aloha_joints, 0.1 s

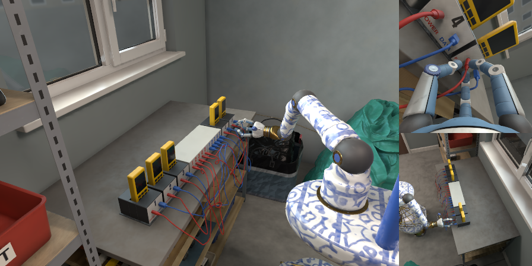R joints 54 74 -6 75 122 76 -91, 597 -446 801, 100 1 -4, 2 -87 50, 16, tips 0 -16 147, 14 8 147, -14 8 146. Torso joints 452. Base. Camera 133 868 1501, 42 -78 -47, -89 -46 -4
[0.935, 1.300, -0.105, 1.303, 2.124, 1.320, -1.582, 0.11, 0.000, -0.016, 0.147, 0.014, 0.008, 0.147, -0.014, 0.008, 0.146, 0.452, 0.000, 0.000, 0.000]

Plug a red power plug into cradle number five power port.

[0.935, 1.301, -0.105, 1.302, 2.123, 1.320, -1.581, 0.04, 0.000, -0.012, 0.147, 0.009, 0.005, 0.147, -0.011, 0.006, 0.147, 0.452, 0.000, 0.000, 0.000]
